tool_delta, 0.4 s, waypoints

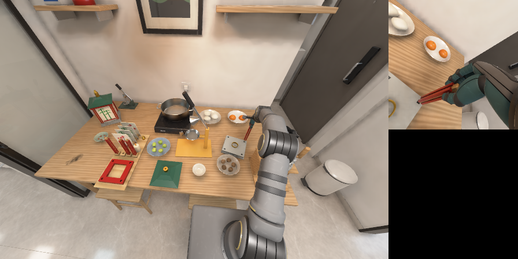R 375 594 609, -1 100 -2, 41 2 91, 13, tips 13 24 105, 21 49 106, 5 50 105. Base. Head 6 46. Camera 788, 0 72 70, 100 0 0

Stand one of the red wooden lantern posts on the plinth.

R500500505499500500487t502515496i498491497m499493497 B500500500
